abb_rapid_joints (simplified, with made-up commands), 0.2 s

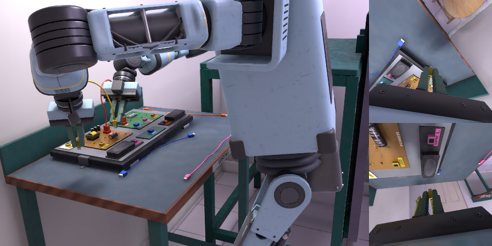R joints 78 20 -85 91 96 -51 -40, 422 82 956, -12 69 -72, -99 -16 0, 11. L joints 101 51 -111 106 87 -53 -7, 464 219 935, 14 -26 -95, 88 47 0, 11. Torso joints 506. Base. Camera -164 1012 1307, 35 -88 -32, -93 -35 -4
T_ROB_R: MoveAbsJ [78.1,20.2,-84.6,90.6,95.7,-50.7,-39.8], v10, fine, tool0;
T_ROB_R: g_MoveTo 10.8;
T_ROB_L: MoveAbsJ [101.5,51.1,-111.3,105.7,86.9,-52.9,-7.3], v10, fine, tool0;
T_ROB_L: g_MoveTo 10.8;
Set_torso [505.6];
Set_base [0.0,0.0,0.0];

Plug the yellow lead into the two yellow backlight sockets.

T_ROB_R: MoveAbsJ [78.1,20.1,-84.6,90.5,95.7,-50.7,-39.8], v300, fine, tool0;
T_ROB_R: g_MoveTo 0.1;
T_ROB_L: MoveAbsJ [101.4,51.1,-111.3,105.8,86.8,-52.9,-7.2], v300, fine, tool0;
T_ROB_L: g_MoveTo 0.3;
Set_base [-2.7,4.7,-6.2];
